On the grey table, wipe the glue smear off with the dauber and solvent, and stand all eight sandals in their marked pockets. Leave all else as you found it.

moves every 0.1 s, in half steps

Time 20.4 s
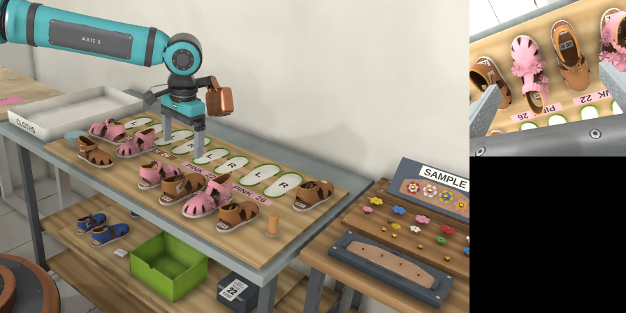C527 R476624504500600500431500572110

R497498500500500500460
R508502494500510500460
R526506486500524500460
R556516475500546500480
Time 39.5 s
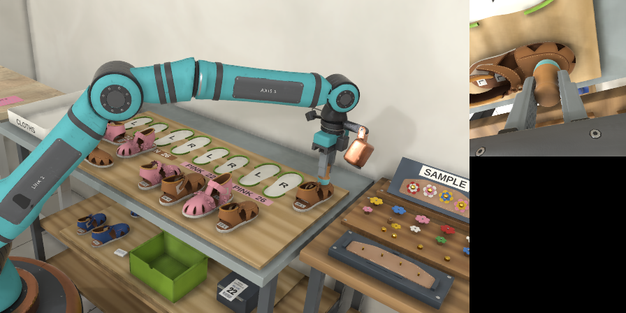C527 R574649526500600500568500574024

R516504521
R506502508
R490498493
R479494481
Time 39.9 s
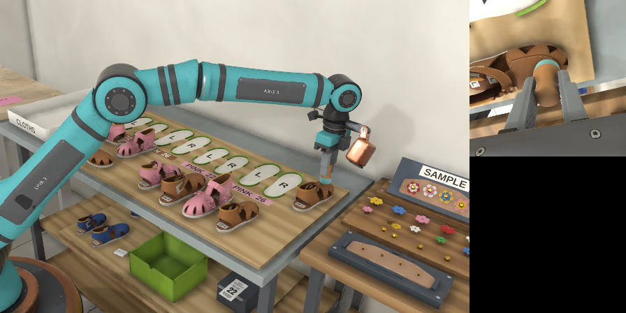C527 R575650527500600500567500574024

R476494478
R490496491
R505500507
R516502521
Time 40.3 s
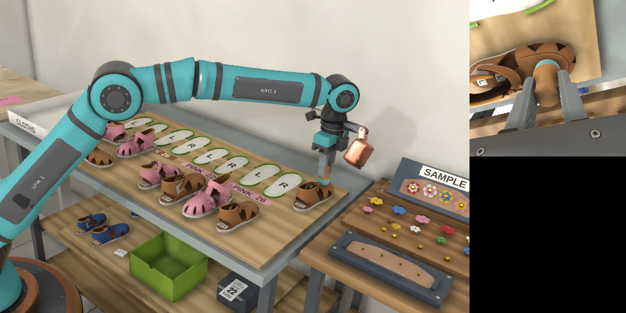C527 R573649525500600500568500574024

R518504522
R506500508
R491498492
R479494481
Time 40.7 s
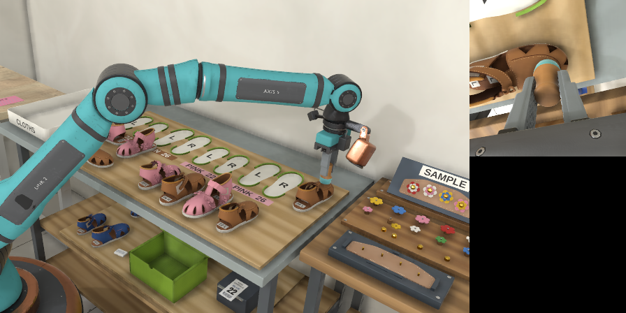C527 R575650527500600500567500574024

R476494478
R488496492
R505500507
R516502521
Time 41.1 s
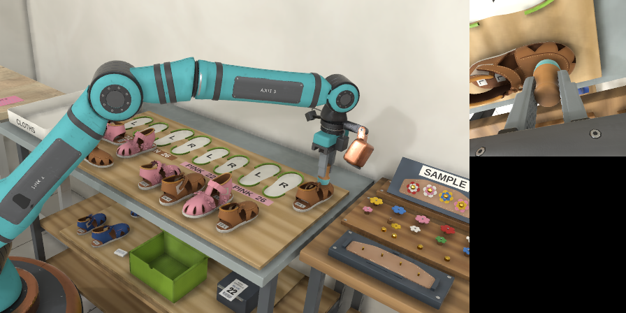C527 R574649526500600500568500574024

R518504522
R506500508
R490498493
R479494481
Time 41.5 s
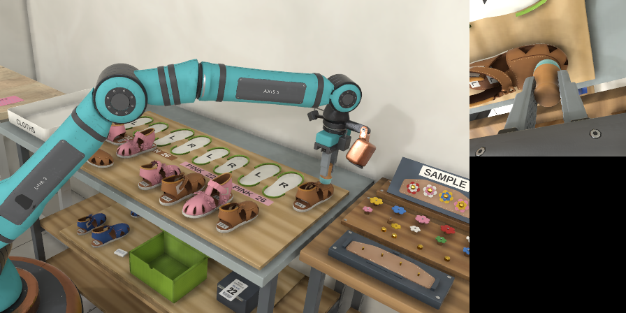C527 R575649527500600500568500574024

R478494480
R491496492
R505500507
R515502519
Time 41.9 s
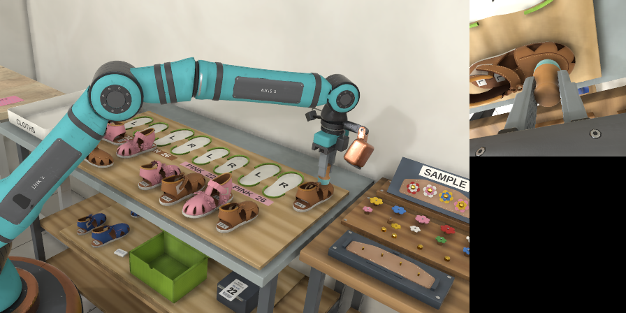C527 R574649526500600500568500574024

R516504521
R506500508
R490498493
R479494481
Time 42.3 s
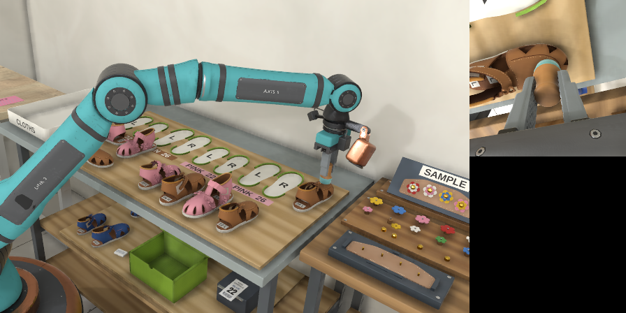C527 R575649527500600500568500574024

R478494480
R491496492
R505496507
R509486511
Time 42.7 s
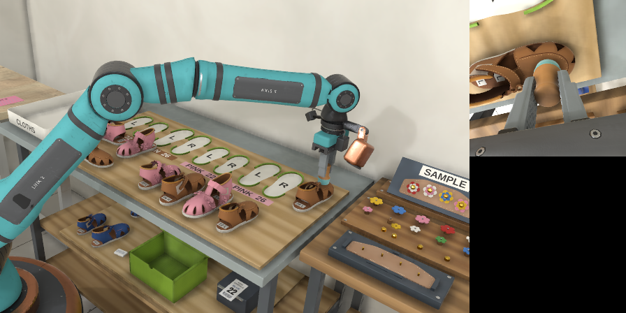C527 R574649526500600500568500574024

R505468507
R504442496
R507428490
R512434487
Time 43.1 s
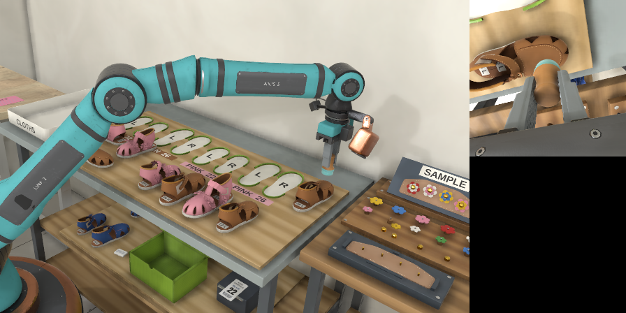C527 R575640525500600500568500574024

R512450487
R508470491
hold
hold
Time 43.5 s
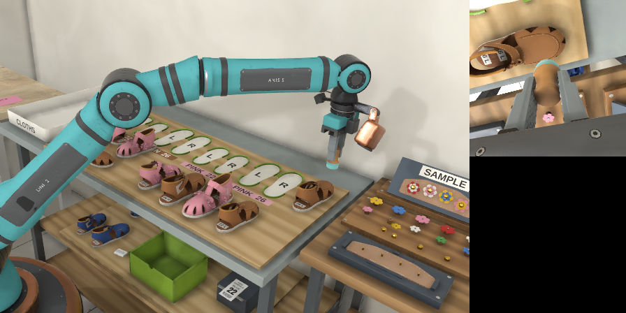C527 R577636524500600500568500574024

hold
R484496485
R468496467
R444494440
R426494421
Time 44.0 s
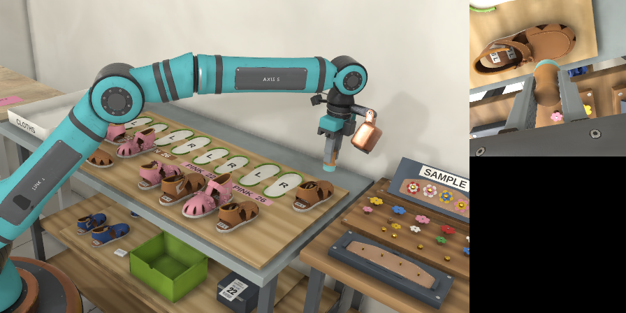C527 R573636519500600500568500574024

R411494402
R402496394
R398496389
R398498389
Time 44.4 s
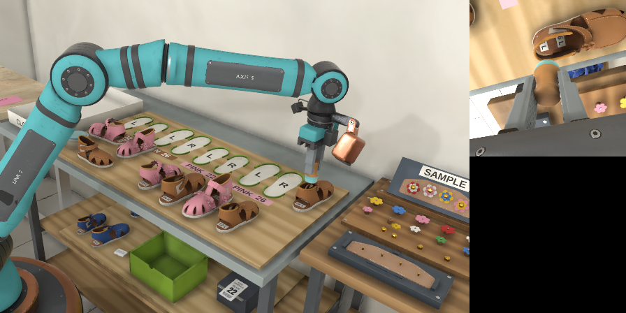C527 R556635501500600501568499574024

R398498389
R399506391
R408532402
R423562418
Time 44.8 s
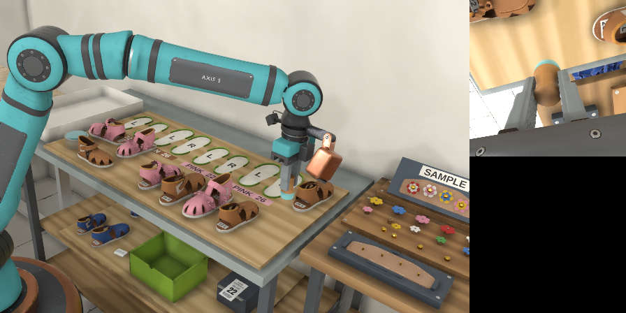C527 R539637481500600501568499574024

R451588450
R476594475
R493582496
R497560500
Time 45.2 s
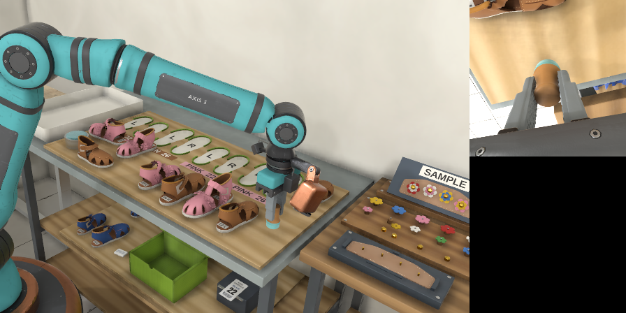C527 R533654475500600500567500574024

R497532500
R497512500
hold
R499498501500500500522
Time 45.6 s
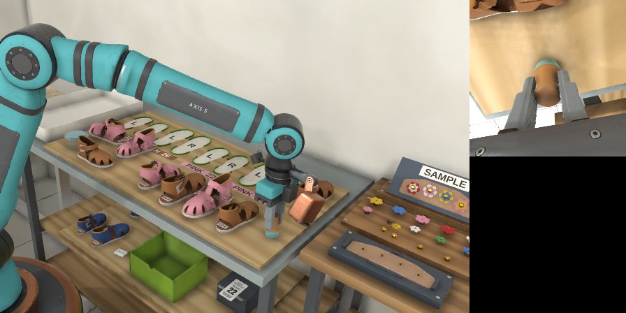C527 R533658475500600500568500574024

hold
hold
hold
R497494500
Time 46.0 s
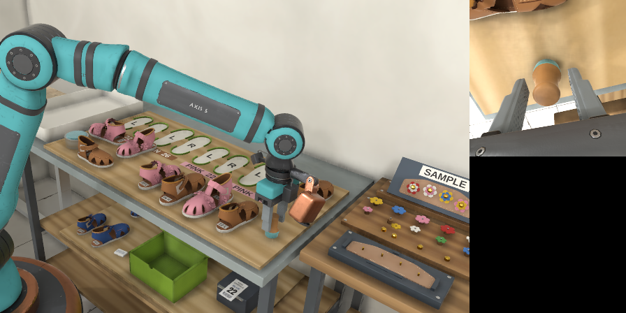C527 R533658475500600500568500574046

R497480500
R496460502500502500500
R489432509499512499500
R482412522499526499534
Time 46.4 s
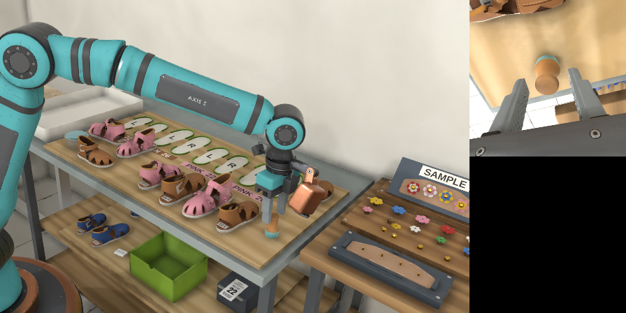C527 R533653475500600500569500572046

R466416545500552500500
R453434566500574500500
R444462576500590500500
R440480580500594500500
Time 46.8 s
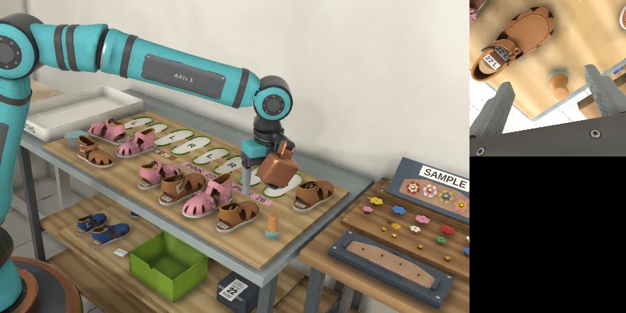C527 R524640487500600500594500533080

R441494579500596500500
R442496580501596501500
R442496580501596499500
R441496579503594500500
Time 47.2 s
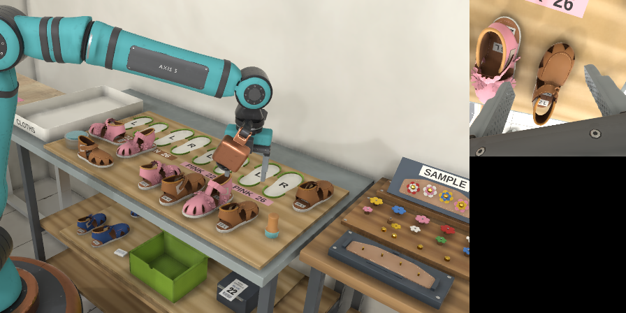C527 R515640501501600500597499474080

R444496576500588500500
R449498567501580501500
R460498553501562501500
R470498538501546501500
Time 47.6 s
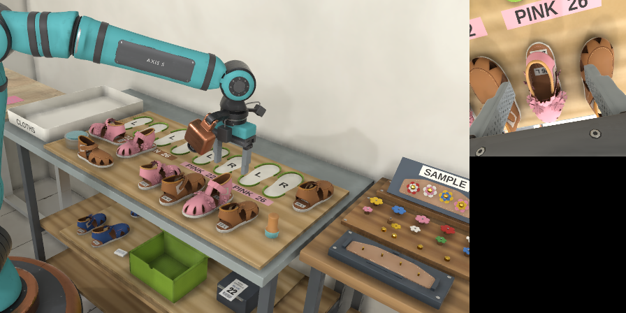C527 R507640512500600500577500436080

R482496519501526501500
R492498509
hold
hold
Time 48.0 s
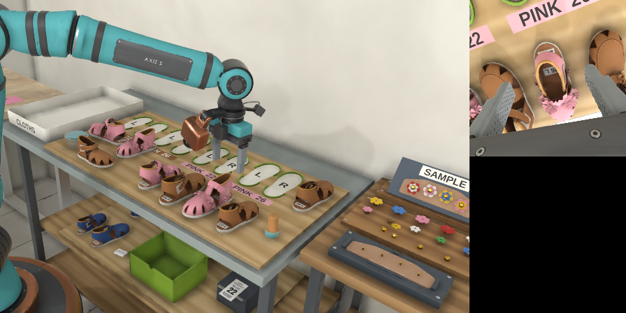C527 R505640514500600500569500427080

R490512493500498500500
R482528487499496499500
R471552476
R465568470500494500500
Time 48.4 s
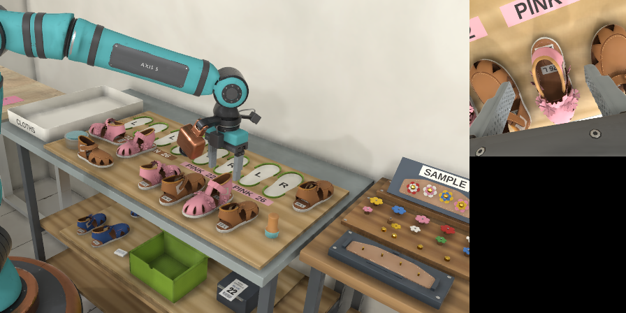C527 R502647512500600500570500429080

R466580472
R475580477500496500500
R487570488
R493554496
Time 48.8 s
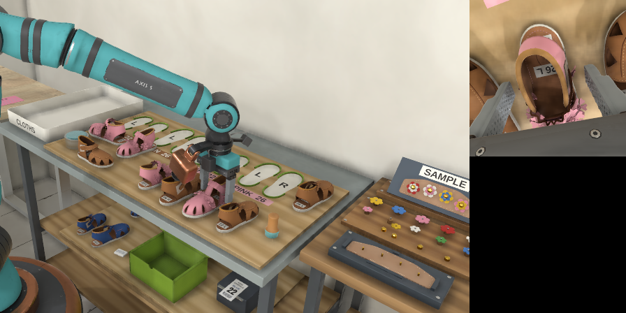C527 R498661508500600500572500430080

R497532500
R497512500500500500495
R497500500
hold
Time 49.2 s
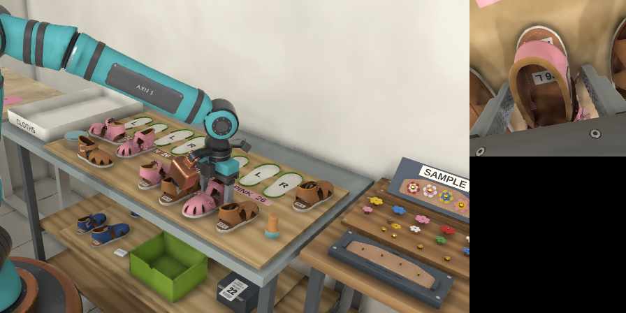C527 R498664508500600500572500430075

R497498500500500500495
hold
R499496499500500500495
R497496500
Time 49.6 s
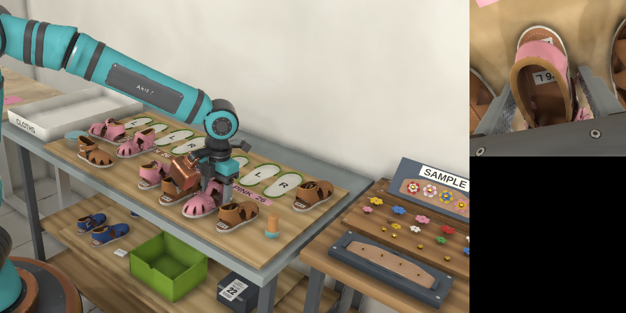C527 R498664508500600500572500430067

R497496500500500500495
hold
R499496501500500500495
hold
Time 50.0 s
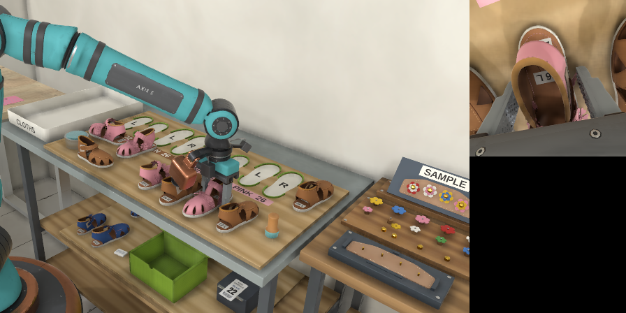C527 R498664508499600500572500430062

R497496500501500499495
R499498499
R499498499500500500495
R499494499
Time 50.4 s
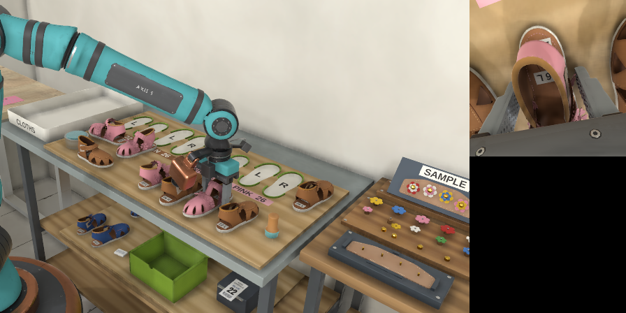C527 R498664508500600500572501430060

R497478500499500499505
R499456501499496499500
R503424508500482500505
R509404517500462500500
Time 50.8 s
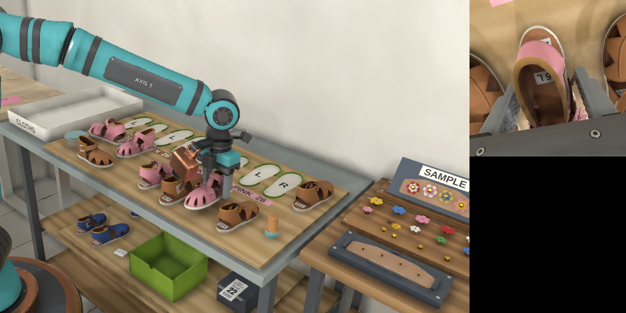C527 R499656509500600500576500435059

R517406526500436500500
R524424533500416500500
R528450537500404500505
R531466540501400499500
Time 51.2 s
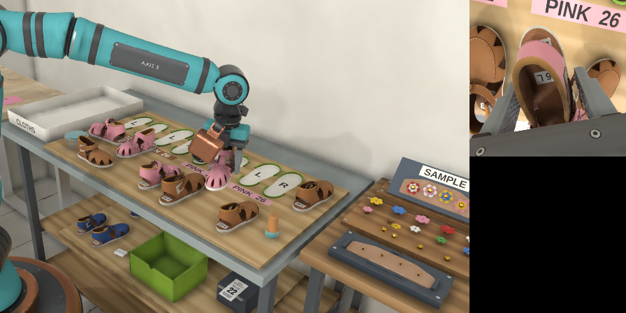C527 R503643515499600500598501481059

R529478543501400499500
R529484543501400499500
R528490540500400500500
R528494540500400500500
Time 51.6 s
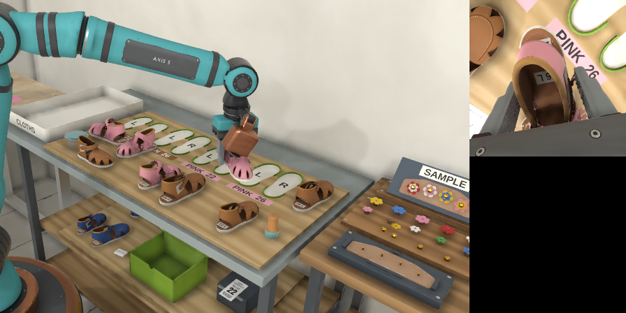C527 R508641521500600500594500535059

R528496540500400500500
R528496540501400499500
R528496540501400499500
R528498540501400499500
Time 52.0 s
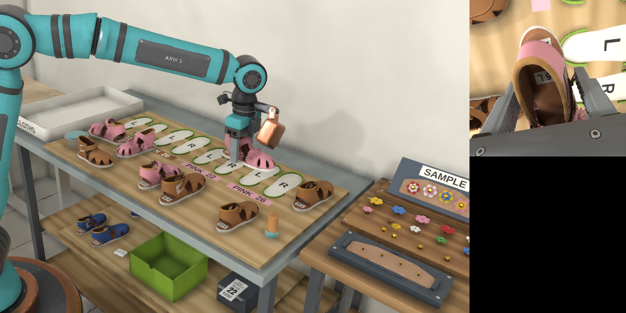C527 R515641529499600500549500587059

R530498541501400499500
R528498540501400499500
R528502540501400499500
R528506540500400500500
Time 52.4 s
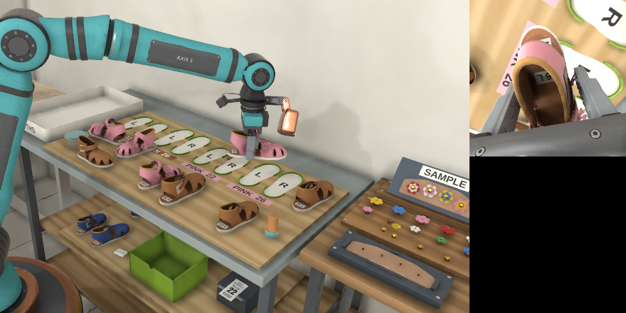C527 R520641537500600500488500599059

R528518540500400500500
R528530540500400500500
R526552537501410499500
R521568530501424499500
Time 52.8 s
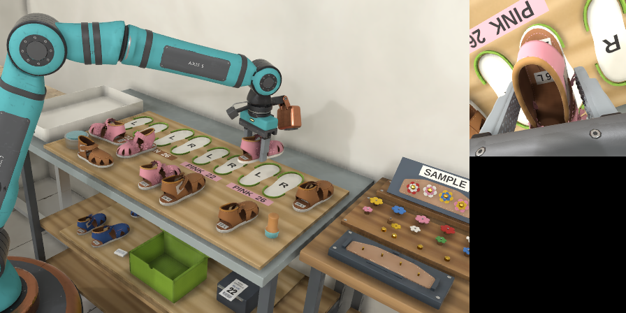C527 R525647543499600500439500579059

R512572519501450499500
R505560510
R500536503
hold
